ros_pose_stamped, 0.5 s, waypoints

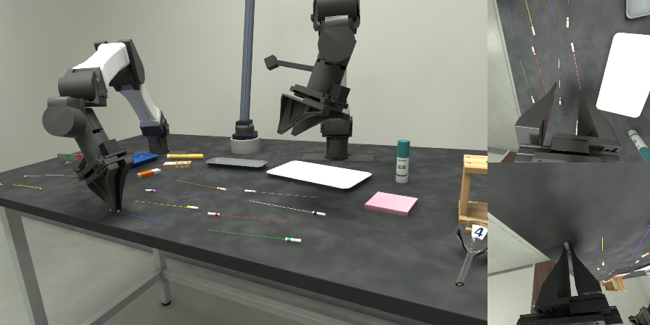R 533 -107 14, 9 48 -87, -97 25 4, 8. L 387 232 147, 10 -34 -93, -86 44 -25, 42. Camera 1081 385 280, -90 -33 -27, -33 94 -7
right_pose: {position: {x: 0.5329, y: -0.1070, z: 0.0140}, orientation: {x: -0.588, y: 0.769, z: 0.168, w: 0.189}}
right_gripper: {position: 0.0082}
left_pose: {position: {x: 0.3869, y: 0.2315, z: 0.1470}, orientation: {x: 0.498, y: -0.848, z: 0.175, w: 0.045}}
left_gripper: {position: 0.0420}

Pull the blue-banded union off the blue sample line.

right_pose: {position: {x: 0.5327, y: -0.1067, z: 0.0148}, orientation: {x: -0.587, y: 0.769, z: 0.168, w: 0.187}}
right_gripper: {position: 0.0038}
left_pose: {position: {x: 0.3953, y: 0.2286, z: 0.1521}, orientation: {x: 0.517, y: -0.835, z: 0.183, w: 0.051}}
left_gripper: {position: 0.0422}
